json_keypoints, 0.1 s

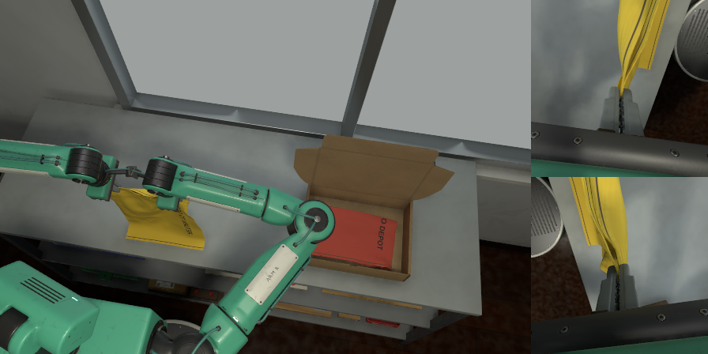R 486 -94 312, 20 1 -98, 98 1 20, 2. L 485 86 313, 20 -1 -98, -98 -1 -20, 3. Base. Camera 9 -415 1457, 45 7 -89, 16 -99 0
{"right": {"points": [461.9, -95.4, 429.7, 475.0, -93.9, 309.9, 496.9, -93.7, 314.4]}, "left": {"points": [461.7, 86.8, 430.6, 473.9, 85.9, 310.7, 496.3, 86.1, 315.2]}, "base": [0.0, 0.0, 0.000]}

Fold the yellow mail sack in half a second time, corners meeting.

{"right": {"points": [453.3, -95.6, 445.5, 465.9, -94.1, 325.7, 485.6, -94.0, 329.5]}, "left": {"points": [452.3, 86.3, 446.1, 464.2, 86.6, 326.2, 483.9, 86.7, 329.9]}}
